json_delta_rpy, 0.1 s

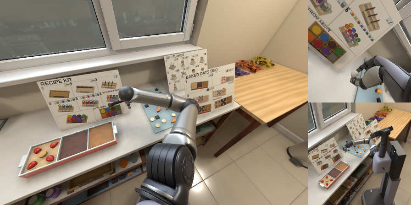R 395 -426 99, 0 -1 -100, 58 -82 1, 10, tips 13 24 105, 13 55 105, 6 37 54, -8 35 48. Base. Head -67 45. Camera 81 -77 573, 27 -65 -71, -92 -38 0

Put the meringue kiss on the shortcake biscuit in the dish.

{"arm": {"position": {"x": 9.9, "y": 21.3, "z": 0.0}, "rotation": {"roll": 0.1, "pitch": 0.1, "yaw": 3.4}, "grip": 0.00}}
